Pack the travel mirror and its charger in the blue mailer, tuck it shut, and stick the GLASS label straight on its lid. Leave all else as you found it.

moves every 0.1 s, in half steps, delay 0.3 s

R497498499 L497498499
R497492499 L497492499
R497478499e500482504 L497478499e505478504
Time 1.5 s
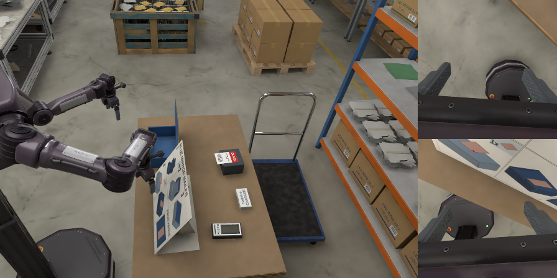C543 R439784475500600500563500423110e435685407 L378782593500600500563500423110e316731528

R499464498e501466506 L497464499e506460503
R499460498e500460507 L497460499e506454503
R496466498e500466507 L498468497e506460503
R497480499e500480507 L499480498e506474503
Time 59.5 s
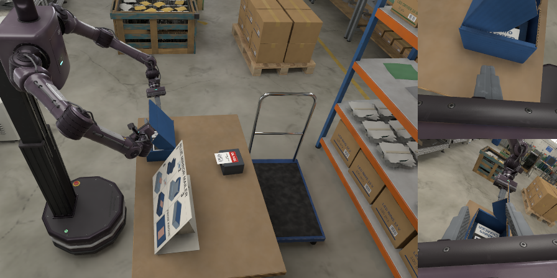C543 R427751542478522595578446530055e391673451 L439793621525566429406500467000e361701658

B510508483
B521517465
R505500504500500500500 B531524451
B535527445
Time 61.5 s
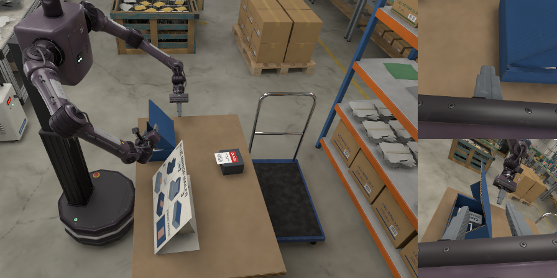C543 R440751534500522598583446512055e385673452 L470792608508566426401500489000e402701661

R489516544500500493500 L483536455502500499500
R490512543 L484530461
R495508538499500498460 L487522470
R498502524500500500460 L491512484
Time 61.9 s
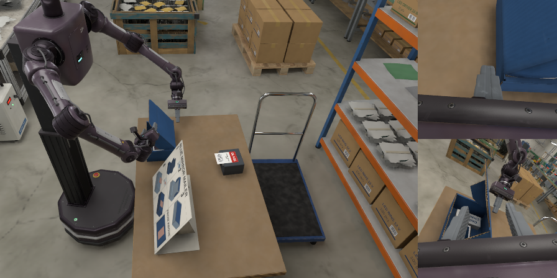C543 R438755541502521598580441511055e387676454 L467800599508567426401500489000e402704657

R498500508500500500460
hold
hold
R497498499500500500460
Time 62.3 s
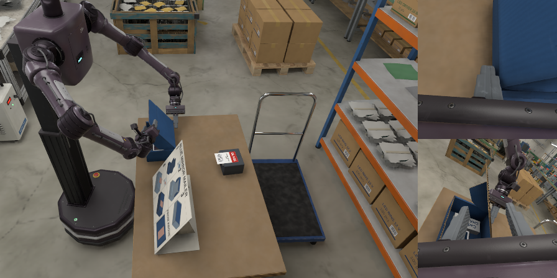C543 R438757548502521598579440511055e389678457 L466804594508567426401500489000e402707652

hold
hold
hold
hold
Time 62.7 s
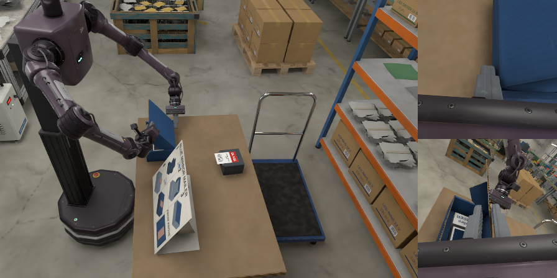C543 R438757548502521598579440511015e389678457 L466804594508567426401500489000e402707652

R496500500501500497500
R493504500502500487500
R488508500504500475500
R486512499505500462500
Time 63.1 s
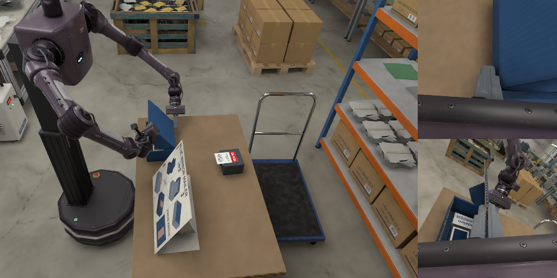C543 R438757548502521598579439511002e389678457 L466804594508567426401500489000e402707652

R486514499507500449500
R487518498509500444500
R488518500509502444500
R490518499509502444500
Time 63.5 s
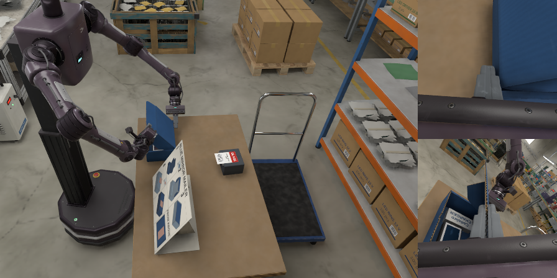C543 R435759547506517598564423509002e388681457 L466804594508567426401500489000e402707652

R493520500507502445500
R496520500507502445500
R497520502509502444500
R499520503509502444500
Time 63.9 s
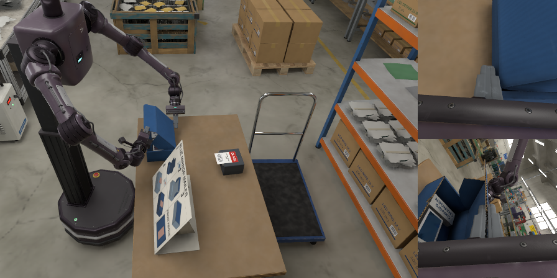C543 R433763547510507599527404504002e386689460 L466804594508567426401500489000e402707652

R502520503507502445500
R505520504507502445500
R506518503509502444500
R509518504507502445500
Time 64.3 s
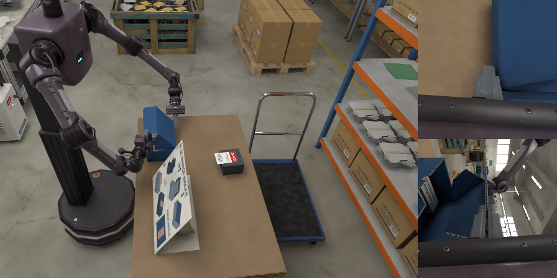C543 R433768547510496599486401497002e383701467 L466804594508567426401500489000e402707652

R509518504506504448500
R508516502507504456500
R505510501505502469514
R498502501500502493507
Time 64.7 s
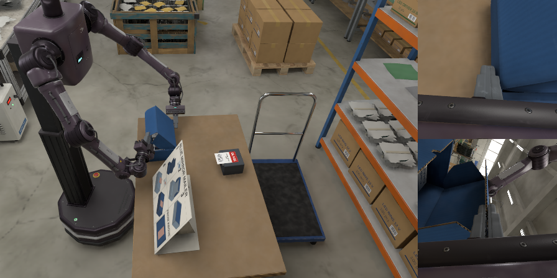C543 R435773547506485599443418491002e377718486 L466804594509567426401500489000e402707652

R491496501496502516517
R485490497493502532500
R481486495493500544504
R482484497493500548500
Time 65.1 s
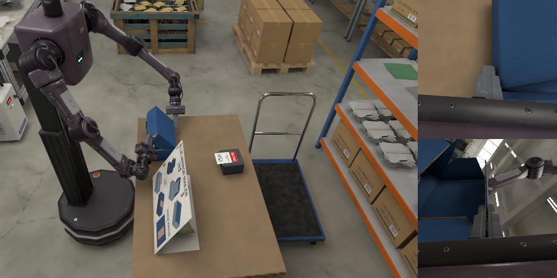C543 R435775548505483598436424490009e377720492 L466804594508567426401500489000e402707652

R486484496493500548500
R489486497496500540500
R490488499497500530540
R493492500497500515500
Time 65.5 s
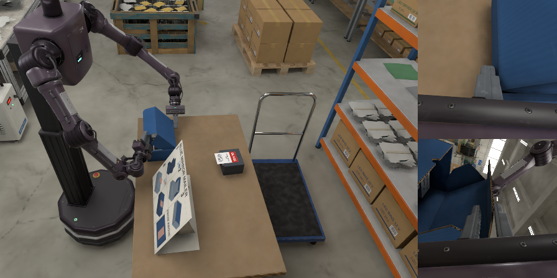C543 R432772547510491599463407495020e378714479 L465804594508567426401500489000e402707652

hold
hold
R497498495499500503500
R494494474499500510500
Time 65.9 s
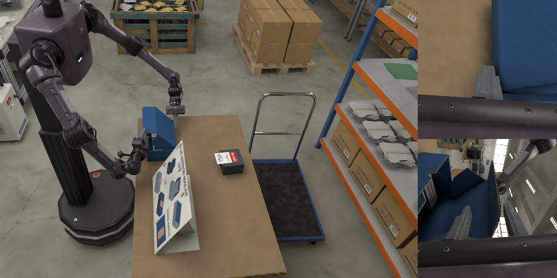C543 R431771547511495599481402497055e382706471 L465804594508567426401500489000e402707652

R493486453496502516500
R500464456490510522500
R508444470484518524500
R510436482481524523500
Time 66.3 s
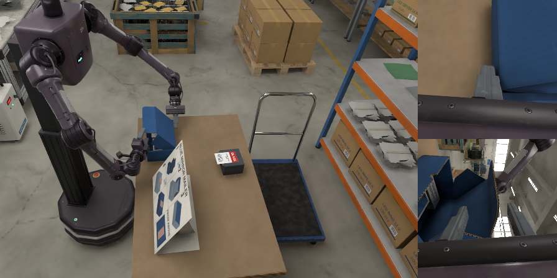C543 R430770543512496599486401498060e381705469 L466804594508567426401500489000e402707652

R513434502476530523500
R513430518474534522500e466396443
R510438541471536522500e448430452
R505458571468538524500e466476478
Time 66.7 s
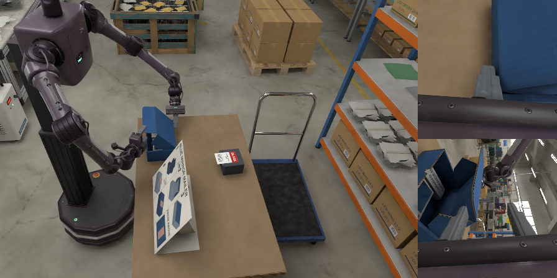C543 R433757537529515594508401514060e383676452 L466804594508567426401500489000e402707652

R502478594467540526500e499514503
R498496603467540526500e539542530
R496506604466540525500e577550559
R497506593470534520500
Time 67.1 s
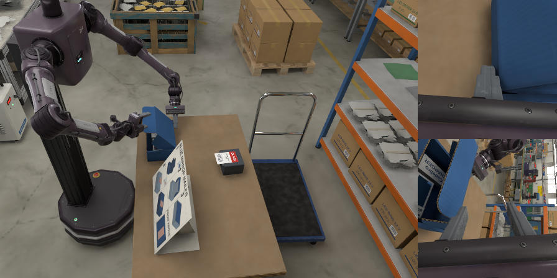C543 R435747548547539579528408529060e376667445 L465804594508567426401500489000e402707652

R496504576475530517500
R494504569479528515500
R493502562480526514500
R492502558480524514500
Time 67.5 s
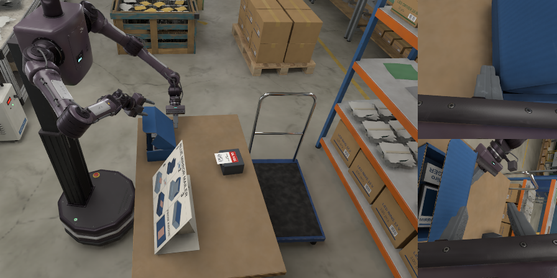C543 R435749570556564553552423537060e389677456 L466804594508567426401500489000e402707652

R495500538487516510500e505576583
R496500514
R498502497498502501500
hold
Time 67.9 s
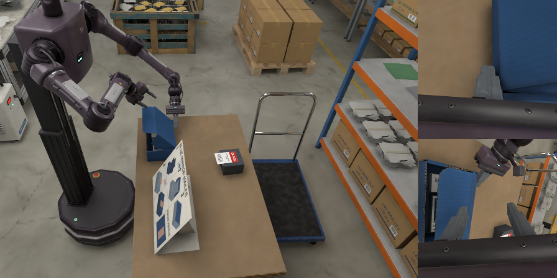C543 R434749584557575533566434536060e401689479 L466804594508567426401500489000e402707652

hold
hold
hold
hold
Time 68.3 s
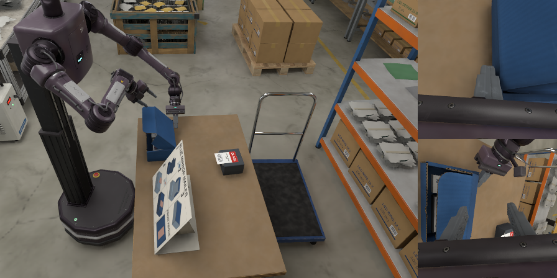C543 R434749584557576531568435536060e401695483 L465804594508567426401500489000e402707652

R495498496
hold
hold
hold
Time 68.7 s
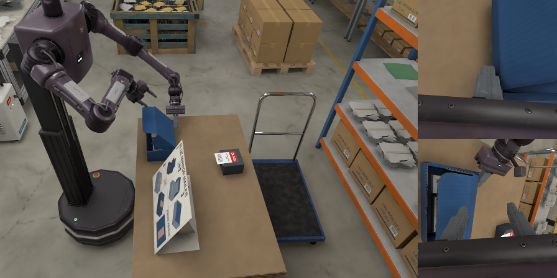C543 R434749584557576530567436536060e401695483 L466804594508567426401500489000e402707652

hold
R495520499
R489540497
R485548495
R481550495
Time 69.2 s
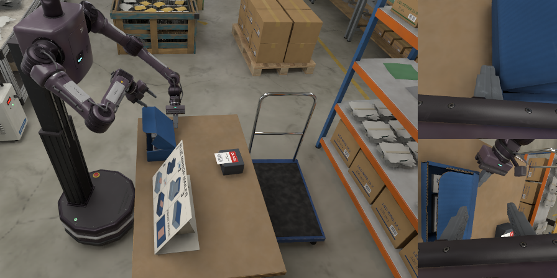C543 R434749584557576531567436536060e401695483 L466804594508567426401500489000e402707652

R477550497501500497500
R475550496
R472548496501500497500
R472548496502500496500
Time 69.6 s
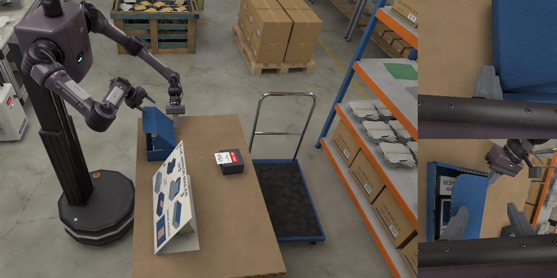C543 R431759584557577530568436536060e402692482 L466804594508567426401500489000e402707652

R479548496503498494500
R488550495506500490500
R504548495510500485500
R520542498511500480500
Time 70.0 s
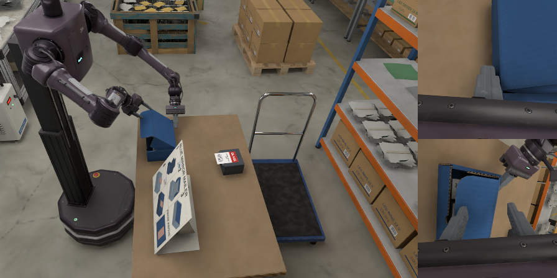C543 R426770583559575531566434535060e405690486 L466804594508567426401500489000e402707652

R530530499510500478500e506510554
R531522501509500481500e489530529
R518522499506500487500e482538508
R502526499e479538496
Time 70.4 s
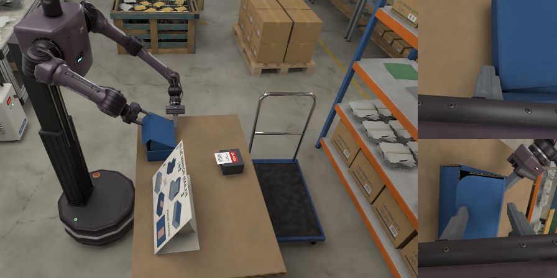C543 R427781583566566536558425531060e411686499 L466804594509567426401500489000e402707652

R495528496e478536494
R494526497500502500500e481528491
R490514492496502509500e482518469
R485504490491500519500e480512442
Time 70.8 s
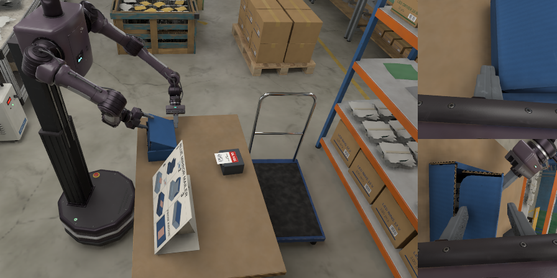C543 R430786583572558539550418528060e408693502 L466804594509567426401500489000e402707652

R481504488487500526500e471516436
R480506489487500526500e470518448
R479522492489500520500
R483538494493500511500
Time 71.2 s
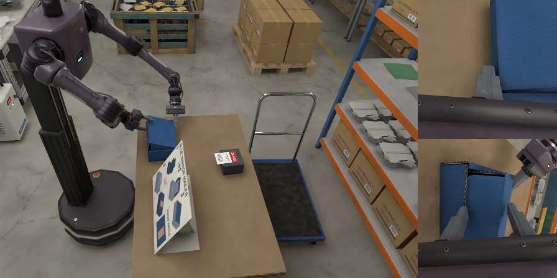C543 R429790582568564536556423531060e404697496 L466804594508567426401500489000e402707652

R489542497497500506500
R492540498
R495532499
R496524498
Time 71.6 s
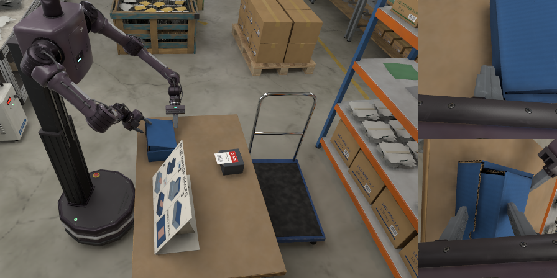C543 R425795581558576530567435536060e399702490 L465804594508567426401500489000e402707652

R499512498
R497500499 L498494501
R494478497501500497500 L502482515
R491454493503500494503 L506468534501498502514
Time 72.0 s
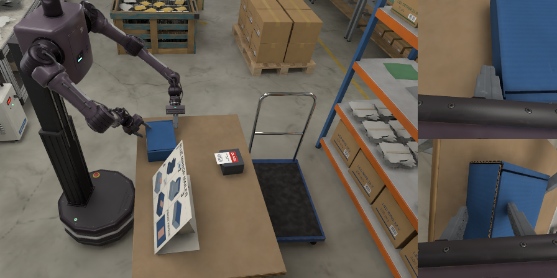C543 R424802581557577530568436536060e397705493 L465804594508567426401500489000e402707652

R494430482505504492503e519466473 L500452551503486505507
R500416465505510492491 L485444558507474508510
R513428439502518499500 L464456545512460512500e404504582
R526448418499524505485 L449470521514452512515
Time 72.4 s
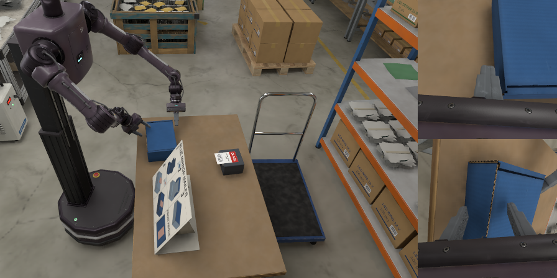C543 R423798580558575531566434536060e398703491 L467801598509567427401500488000e401705655

R535456405498526508500 L441478509515446514500
R539458400497528511475 L439480506516442516521
R540460402497528511500 L438480509514442515500
R538460408497528511497 L435480513514442515506
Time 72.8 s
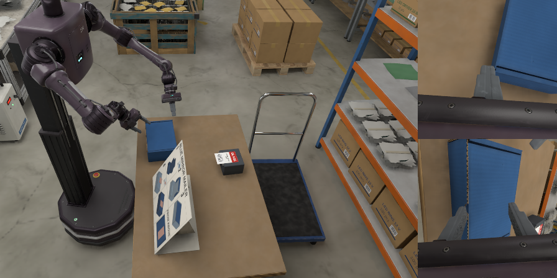C543 R427783568562575524570433527063e398695478 L460792608522574437408494461000e382705674

R530466424496522509500 L434482514516442516500
R520476444497516506500 L433482512516444516505
R511486468498510504500 L432482515516444516500
L432484515516444516503
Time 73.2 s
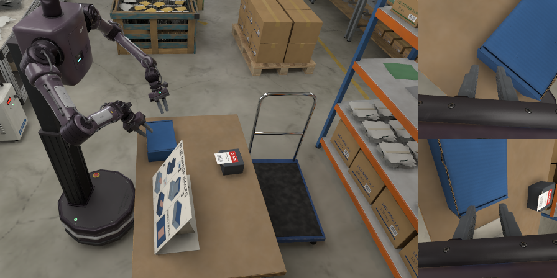C543 R435774547559580510579440512035e385692461 L447787611536584460435491424027e366701683

L444486512513454513500
L458490508510468508500
L476496503506482506500
L491498501
